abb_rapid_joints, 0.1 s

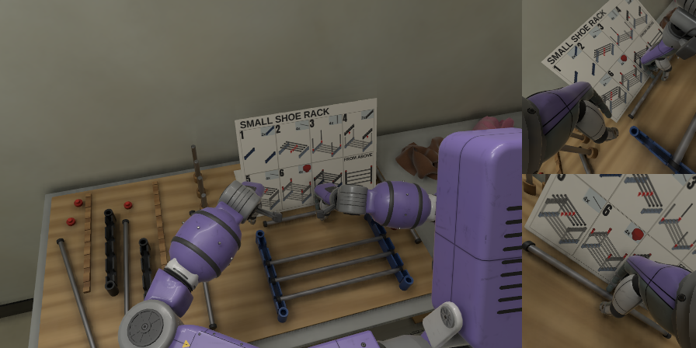R joints 95 23 -81 94 33 -77 72, 580 -15 27, -1 0 -100, 100 1 -1, 12, tips 15 27 124, 15 66 125, 6 43 74, -10 41 66. L joints 105 61 -74 110 69 -61 27, 547 199 143, 0 0 -100, -91 42 0, 12, tips 15 -28 124, 15 -66 125, 7 -43 74, -10 -40 66. Torso joints 390. Base. Camera 18 352 982, 60 -19 -77, -26 -96 3
T_ROB_R: MoveAbsJ [95.1,23.3,-81.3,93.6,33.2,-77.1,72.0], vmax, fine, tool0;
T_ROB_R: g_MoveTo 12.2;
T_ROB_R: Set_thumb [15.3,27.4,124.2];
T_ROB_R: Set_index [15.4,65.8,125.2];
T_ROB_R: Set_middle [6.3,43.4,74.4];
T_ROB_R: Set_ring [-10.0,40.6,66.0];
T_ROB_L: MoveAbsJ [104.9,60.9,-74.4,110.3,68.9,-61.4,26.6], vmax, fine, tool0;
T_ROB_L: g_MoveTo 11.6;
T_ROB_L: Set_thumb [15.3,-27.9,124.4];
T_ROB_L: Set_index [15.3,-65.7,125.2];
T_ROB_L: Set_middle [6.7,-43.2,73.8];
T_ROB_L: Set_ring [-10.0,-39.9,65.9];
Set_torso [390.0];
Set_base [0.0,0.0,0.0];

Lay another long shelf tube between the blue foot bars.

T_ROB_R: MoveAbsJ [95.1,23.3,-81.3,93.6,33.1,-77.1,72.0], vmax, fine, tool0;
T_ROB_R: g_MoveTo 8.5;
T_ROB_R: Set_thumb [15.3,30.9,124.2];
T_ROB_R: Set_index [15.4,62.8,125.2];
T_ROB_R: Set_middle [6.1,44.0,74.5];
T_ROB_R: Set_ring [-10.0,40.6,66.1];
T_ROB_L: g_MoveTo 11.4;
T_ROB_L: Set_thumb [15.3,-28.0,124.4];
T_ROB_L: Set_index [14.8,-65.6,125.1];
T_ROB_L: Set_middle [6.6,-43.3,74.0];
T_ROB_L: Set_ring [-10.0,-39.9,66.0];
